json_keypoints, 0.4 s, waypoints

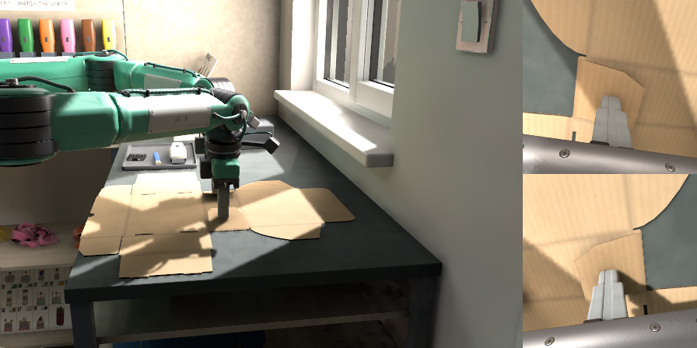R 728 -190 28, -1 10 -99, 0 -99 -10, 0. L 729 -28 28, 0 -10 -100, 0 -100 10, 0. Base. Camera 635 -1148 394, 17 94 -29, 99 -17 1
{"right": {"points": [728.9, -202.7, 146.9, 728.2, -180.5, 28.6, 728.3, -200.4, 26.5]}, "left": {"points": [728.4, -15.8, 147.1, 728.8, -37.5, 28.7, 728.9, -17.6, 26.7]}, "base": [0.0, 0.0, 0.000]}

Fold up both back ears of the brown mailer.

{"right": {"points": [729.1, -252.9, 191.3, 728.3, -234.5, 72.3, 728.4, -254.5, 70.8]}, "left": {"points": [727.3, 35.2, 191.1, 728.3, 18.1, 72.0, 728.3, 38.1, 70.8]}, "base": [0.2, 0.0, 0.000]}
